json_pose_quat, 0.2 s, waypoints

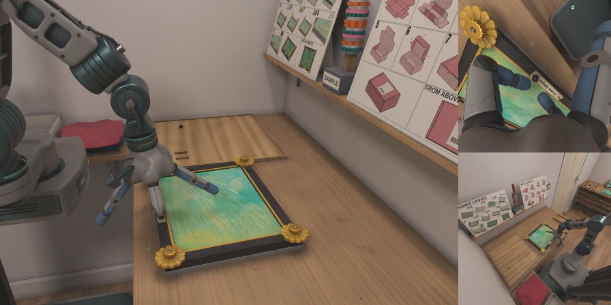R 352 -170 60, 13 1 -99, -5 100 0, 22, tips 0 -21 128, 123 0 139, 0 20 127, -123 0 139. Base. Camera 341 -844 520, 21 87 -44, 97 -23 1
{"arm": {"position": [0.352, -0.170, 0.060], "rotation": [0.067, -0.024, 0.997, 0.002], "gripper": 0.022, "thumb": [0.000, -0.021, 0.128], "index": [0.123, 0.000, 0.139], "middle": [0.000, 0.020, 0.127], "ring": [-0.123, 0.000, 0.139]}, "base": [0.000, 0.000, 0.000]}

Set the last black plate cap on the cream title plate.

{"arm": {"position": [0.352, -0.170, 0.081], "rotation": [0.065, -0.024, 0.998, 0.002], "index": [0.123, 0.000, 0.138], "middle": [0.000, 0.020, 0.126], "ring": [-0.124, 0.000, 0.139]}}
